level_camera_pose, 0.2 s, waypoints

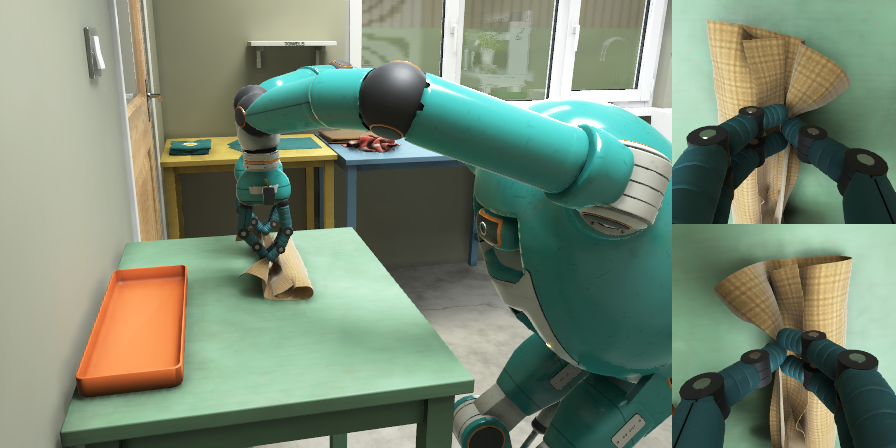R -144 353 1115, 3 100 1, 98 -3 20, 0, tips 0 -7 145, 12 3 147, -12 4 147. L -119 354 974, 3 100 1, -98 3 -19, 0, tips 0 7 146, 12 -5 147, -12 -4 147. Base. Camera 1220, 0 30 95, 100 0 0
R464588529503600501598497520000t500500500i500500500m500500500 L470589494503600501402503481000t500500500i500500500m500500500 B500500500

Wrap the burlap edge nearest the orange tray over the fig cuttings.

R471588530504600502598496519000t500514493i500488494m500491496 L478589495503600501402503481000t500485492i500513494m500511495
